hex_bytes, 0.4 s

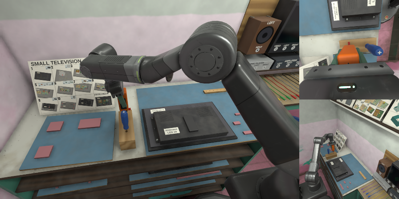R -116 455 509, 21 98 3, 17 -1 -99, 42. Base. Camera 637, 0 66 75, 100 0 0

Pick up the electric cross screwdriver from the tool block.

8D47FE55181B7FA749B5B800800800
